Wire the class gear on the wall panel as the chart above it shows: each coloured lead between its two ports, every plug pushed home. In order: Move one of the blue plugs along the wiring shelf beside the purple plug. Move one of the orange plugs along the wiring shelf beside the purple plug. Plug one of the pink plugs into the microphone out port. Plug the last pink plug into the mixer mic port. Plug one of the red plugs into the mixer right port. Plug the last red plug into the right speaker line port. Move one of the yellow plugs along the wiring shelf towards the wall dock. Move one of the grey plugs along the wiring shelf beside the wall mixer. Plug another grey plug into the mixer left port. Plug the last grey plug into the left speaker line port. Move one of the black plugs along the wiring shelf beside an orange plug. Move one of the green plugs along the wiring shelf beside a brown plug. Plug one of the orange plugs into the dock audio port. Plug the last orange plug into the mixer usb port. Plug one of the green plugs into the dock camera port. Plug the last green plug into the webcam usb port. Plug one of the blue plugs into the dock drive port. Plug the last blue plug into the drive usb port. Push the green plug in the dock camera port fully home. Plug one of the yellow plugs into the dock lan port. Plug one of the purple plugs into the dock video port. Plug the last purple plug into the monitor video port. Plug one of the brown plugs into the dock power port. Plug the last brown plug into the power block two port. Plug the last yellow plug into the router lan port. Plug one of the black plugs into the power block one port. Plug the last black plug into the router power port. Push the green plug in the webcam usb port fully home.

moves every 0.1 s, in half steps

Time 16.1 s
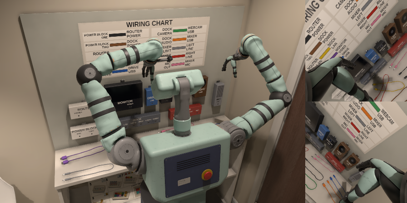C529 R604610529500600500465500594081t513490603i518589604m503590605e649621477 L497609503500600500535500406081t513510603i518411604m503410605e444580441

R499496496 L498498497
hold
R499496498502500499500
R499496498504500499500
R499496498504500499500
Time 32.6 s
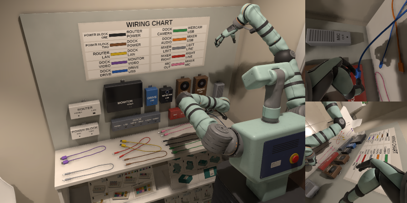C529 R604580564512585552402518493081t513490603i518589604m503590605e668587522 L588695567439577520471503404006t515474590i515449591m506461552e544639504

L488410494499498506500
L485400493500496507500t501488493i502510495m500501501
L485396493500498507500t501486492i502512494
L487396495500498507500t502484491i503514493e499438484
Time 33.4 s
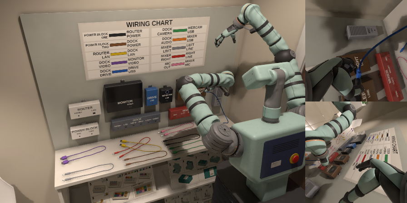C529 R604580564512585552402518493081t513490603i518589604m503590605e668587522 L581651565430569519474500403005t514473590i519450592m506462552e542614497

L482396498502498511500t502487493i498512493
L480398499504500512500t503485491i500514491
L478400500505500514500t504482490i502516490
L478400500505500514500t504481488i501517488
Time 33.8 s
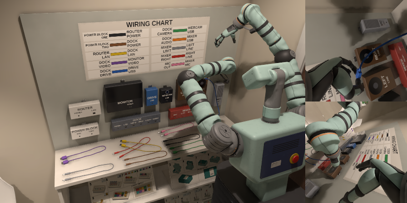C529 R604580564512585552402518493081t513490603i518589604m503590605e668587522 L577632565425563520474500403005t514473590i518449592m506462552e543604492

L476398500503500515500t504480487i501518487
L477398499503500515500i504518488
L481398496504500512500i504518488
L482400495505500511500
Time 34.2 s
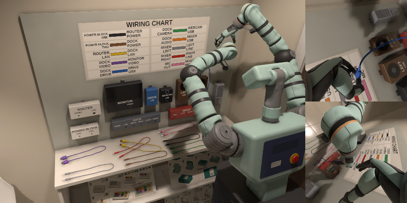C529 R604580564512585552402518493081t513490603i518589604m503590605e668587522 L571607566419555521474499403005t515473591i515449592m506462552e545598488

L484412494505500511500
L488428494503500508500
L494456495
hold
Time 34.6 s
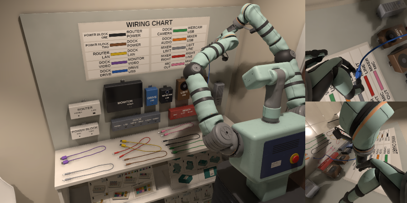C529 R604580564512585552402518493081t513490603i518589604m503590605e668587522 L569595565417551522474500403005t515473591i515449592m506462552e548594486

L501496497501500502500t503481487i504517489
Lt502485491i503513493
L499498496t501489494i502509496m500499499
Lt501490494i502508496m500499500
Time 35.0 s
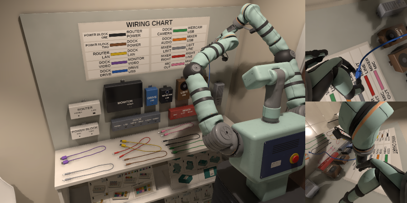C529 R604580564512585552402518493081t513490603i518589604m503590605e668587522 L569594565416550522474500403005t515473591i515449592m506462552e548593486

hold
Lm500500501
hold
hold
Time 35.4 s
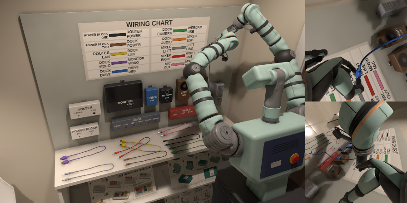C529 R604580564512585552402518493081t513490603i518589604m503590605e668587522 L569594565416550522474500403006t514473590i516449592m506462552e548594486

hold
hold
hold
hold
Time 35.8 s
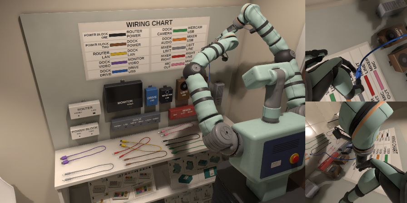C529 R604580564512585552402518493081t513490603i518589604m503590605e668587522 L569594565416550522474500403006t514473590i516449592m506462552e548594486

hold
hold
hold
hold
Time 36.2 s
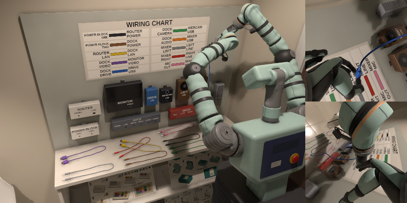C529 R604580564512585552402518493081t513490603i518589604m503590605e668587522 L569594565416550522474500403006t514473590i516449592m506462552e548594486

hold
hold
hold
hold
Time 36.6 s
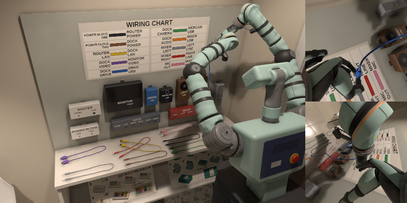C529 R604580564512585552402518493081t513490603i518589604m503590605e668587522 L569594565416550522474500403006t514473590i516449592m506462552e548594486

hold
hold
hold
hold
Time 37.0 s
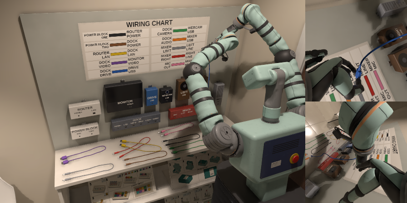C529 R604580564512585552402518493081t513490603i518589604m503590605e668587522 L569594565416550522474500403006t514473590i516449592m506462552e548594486

hold
hold
hold
hold
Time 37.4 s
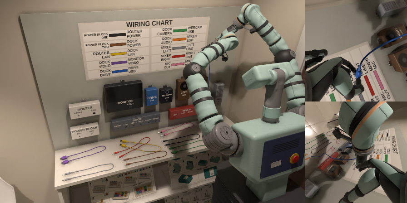C529 R604580564512585552402518493081t513490603i518589604m503590605e668587522 L569594565416550522474500403006t514473590i516449592m506462552e548594486

hold
hold
hold
hold
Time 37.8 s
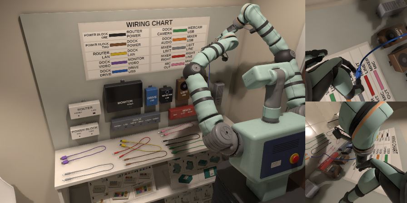C529 R604580564512585552402518493081t513490603i518589604m503590605e668587522 L569594565416550522474500403006t514473590i516449592m506462552e548594486

hold
hold
hold
hold
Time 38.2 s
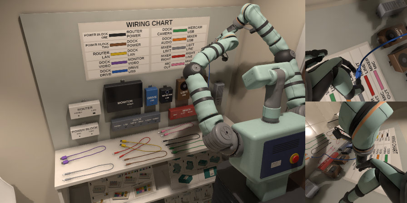C529 R604580564512585552402518493081t513490603i518589604m503590605e668587522 L569594565416550522474500403006t514473590i516449592m506462552e548594486

hold
hold
hold
hold
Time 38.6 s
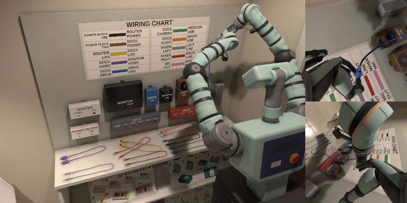C529 R604580564512585552402518493081t513490603i518589604m503590605e668587522 L569594565416550522474500403006t514473590i516449592m506462552e548594486

hold
hold
Lt502491496
hold
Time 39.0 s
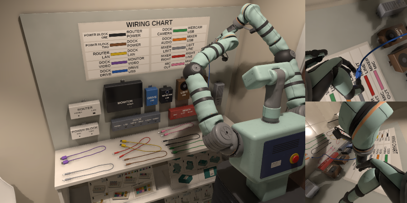C529 R604580564512585552402518493081t513490603i518589604m503590605e668587522 L569594565416550522474500403006t514473590i516449592m506462552e548594486

hold
hold
hold
hold
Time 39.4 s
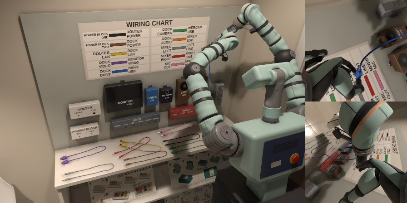C529 R604580564512585552402518493081t513490603i518589604m503590605e668587522 L569594565416550522474500403006t515474590i516449592m506462552e548594486

L487498487500496500500
L470500474501494497500
L453500464501492494500
L441500456500490493500t502489494i501509495
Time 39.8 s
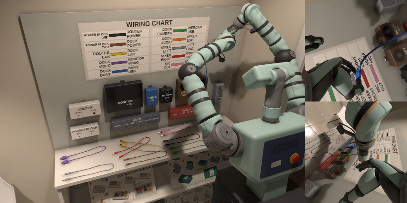C529 R604580564512585552402518493081t513490603i518589604m503590605e668587522 L563595561416551519478501402006t515474590i516449592m506462552e542593483

L432500447497488492500t502487493i501511494
L428500445496486491500t503485492i502513493
L424500450499484491500t503483490i503515491
L421500455500480490500t503481489i504516490
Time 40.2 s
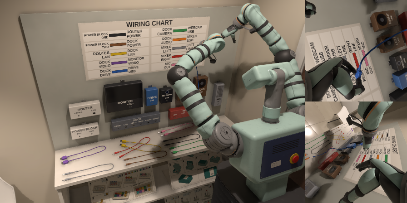C529 R604580564512585552402518493081t513490603i518589604m503590605e668587522 L545596549419557509489501401006t515474590i515449591m506462552e530593473

L418498459500478490500t503479487i504518488
L419498463500478490500
L417498465500478490500t503478486i505520487
L417498465500476490500t502479488i504518489
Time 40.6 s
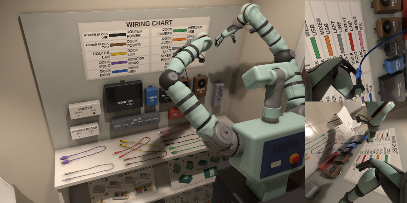C529 R604580564512585552402518493081t513490603i518589604m503590605e668587522 L526597540423564497506502400006t515473591i515449592m506462552e521594465

L417498465500476490500t502483490i503515492
L417498465502478492500t501486492i502512494
L417498465502478492500t502485492i503513493
L420498465500478490500t501486492i502512493
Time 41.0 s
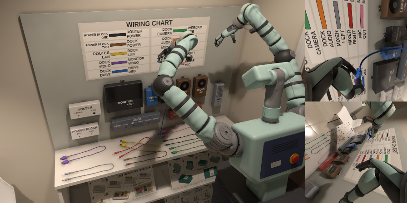C529 R603580564512585552402518493081t513490603i518589604m503590605e668587522 L509597534429569486521502402005t515473591i515449592m506462552e514597458

L432498472500482493500i503513493
L445498477501484494500t502483490i503515491
L459496480502488496500t502481489i504516490
L470496484501492497500t502485492i503513493
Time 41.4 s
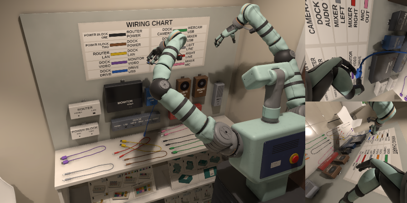C529 R603580564512585552402519493081t513490603i518589604m503590605e668587522 L495598528435573478534501406005t515473591i515449592m506462552e511599454

L486496490t501489494i501510495
L498496497500498500500i502510495
hold
hold
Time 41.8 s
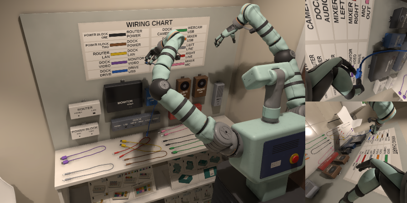C529 R603580564512585552402519493081t513490603i518589604m503590605e668587522 L494598527436573476535501406006t515474591i515449592m506462552e511599454

hold
hold
L505496497
L508496497
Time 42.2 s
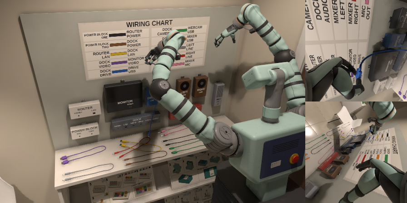C529 R603580564512585552402519493081t513490603i518589604m503590605e668587522 L494598527436573476535501406006t515474591i515449592m506462552e511599454

L506496498
hold
hold
B500501500
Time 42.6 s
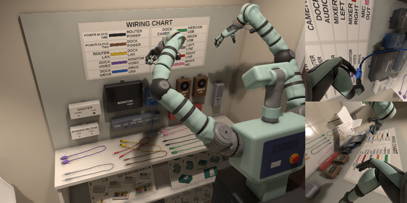C529 R603580564512585552402519493081t513490603i518589604m503590605e668587522 L494598527436573476535501406006t515474591i515449592m506462552e511599454

B500505500
B500512500
B500520500
B500527500
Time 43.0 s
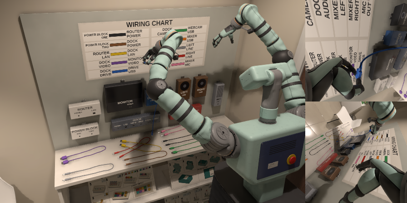C529 R599580562512585552402518493081t513490603i518589604m503590605e663587521 L489597526436573476535501406006t515474591i515449592m506462552e506599452

B500534500
B500540500
B500545500
B501550500
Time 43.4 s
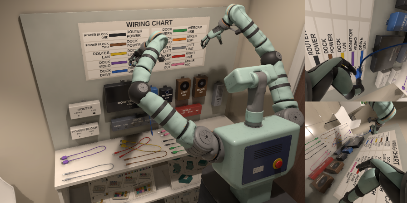C529 R580580556512585552402518493081t513490603i518589604m503590605e647587515 L471597519436573476535501406006t515474591i515449592m506462552e490599446

B501556500
B500561500
B500564500
B500566500
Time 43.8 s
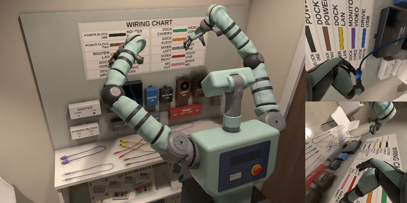C529 R554580546512585552402518493081t513490603i518589604m503590605e622587506 L445598510436573476535501406006t515474591i515449592m506462552e465599438

B500569500
B501571500
B501571499
B500570500
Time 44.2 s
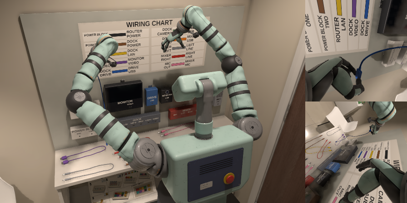C529 R525580536512585552402519493081t513490603i518589604m503590605e593587495 L416598499436573477535500406006t515474591i515449592m506462552e436599427

B500569500
B500568500
B500565500
B501562500
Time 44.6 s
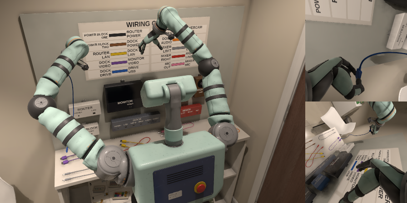C529 R497580525512585552402519493081t513490603i518589604m503590605e565587485 L387598489436573477535501406006t515474591i515449592m506462552e408599417

B501558500
B500554500
B500549500
B500544500
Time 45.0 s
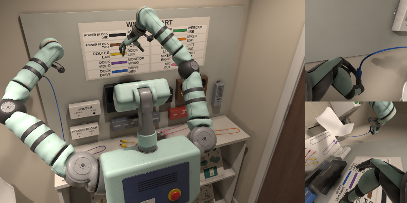C529 R475580518512585552402519493081t513490603i518589604m503590605e542587477 L366598481436573477535501406006t515474591i515449592m506462552e385599409

B500537500
Lt500489494 B500531499
B500524500
B500517500
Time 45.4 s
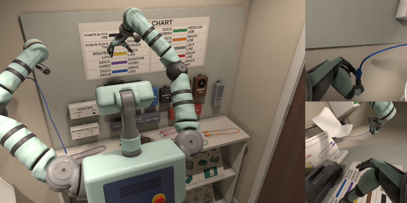C529 R463580514513585552402519493081t513490603i518589604m503590605e529587472 L354598477436573477535501406006t514473590i515449592m506462552e372599404

B500509500
hold
hold
hold
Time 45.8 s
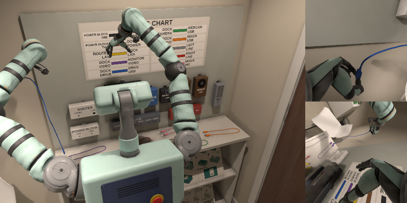C529 R463580513512585552402518493081t513490603i518589604m503590605e527587471 L353597477436573477535501406006t513473590i515449592m506462552e370599403

hold
hold
hold
hold
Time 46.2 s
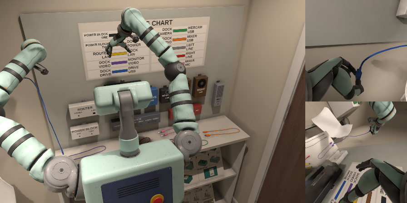C529 R462580513512585552402519493081t513490603i518589604m503590605e527587471 L353598477436573477535501406006t513473590i515449592m506462552e370599403

hold
hold
hold
hold
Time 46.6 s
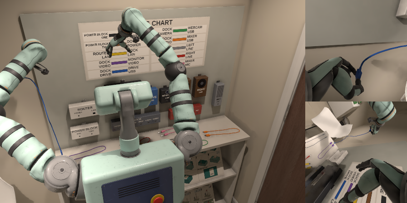C529 R462580513512585552402518493081t513490603i518589604m503590605e527587471 L353598477436573477535501406006t513473590i515449592m506462552e370599403

hold
hold
hold
hold
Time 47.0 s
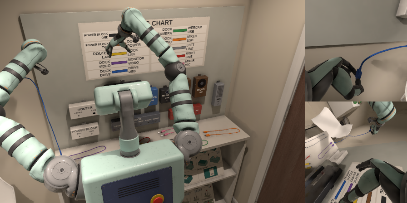C529 R462580513512585552402519493081t513490603i518589604m503590605e527587471 L353598477436573477535501406006t513473590i515449592m506462552e370599403

hold
hold
hold
hold
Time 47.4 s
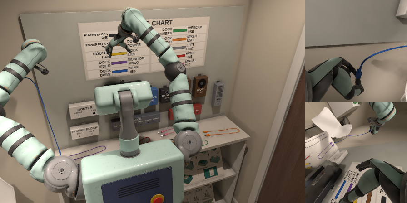C529 R462580513512585552402519493081t513490603i518589604m503590605e527587471 L353598477436573477535501406006t513473590i515449592m506462552e370599403

hold
hold
hold
hold
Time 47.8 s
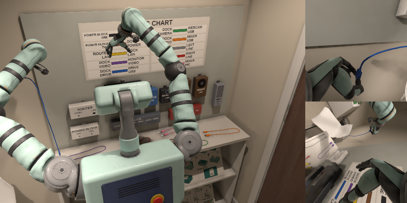C529 R462580513512585552402519493081t513490603i518589604m503590605e527587471 L353598477436573477535501406006t513473590i515449592m506462552e370599403

hold
hold
hold
hold
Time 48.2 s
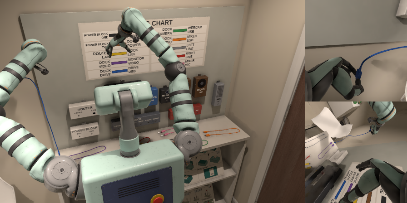C529 R462580513512585552402519493081t513490603i518589604m503590605e527587471 L353598477436573477535501406006t513473590i515449592m506462552e370599403

hold
hold
hold
L491512511
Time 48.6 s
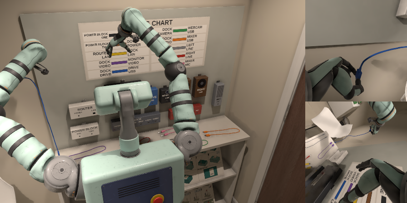C529 R462580513512585552402519493081t513490603i518589604m503590605e527587471 L353598477436573477535501406006t513473590i515449592m506462552e370599403

L480530524501500497500
L483546531
L494556533
L518560526
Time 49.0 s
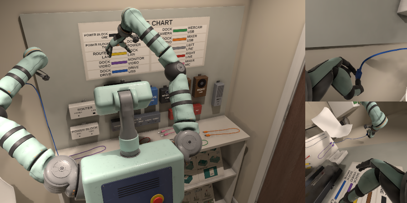C529 R462580513512585552402519493081t513490603i518589604m503590605e527587471 L350610484437574476535500406006t513473590i515449592m506462552e368604407

L544558518502500499500
L557552516t502488494i502511494
L562550516501502497500t503486493i503513493
L561550519t503484491i503515491
